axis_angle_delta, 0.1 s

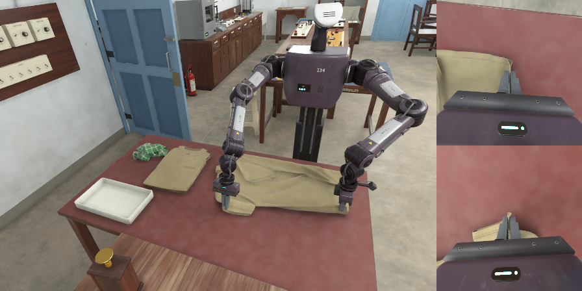R 702 -246 58, 25 1 -97, 1 -100 0, 4. L 522 229 47, 0 0 -100, 100 3 0, 2. Base. Camera 1441 125 932, -74 -38 -55, -41 91 -7

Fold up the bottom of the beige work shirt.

right position: -0.2 0.0 0.4; rotation: 0.05 0.98 -0.18 0.2; gripper: 0.0
left position: 0.0 0.0 0.2; rotation: 0.19 0.97 0.13 0.1; gripper: 0.0
base: 0.0 0.0 0.0
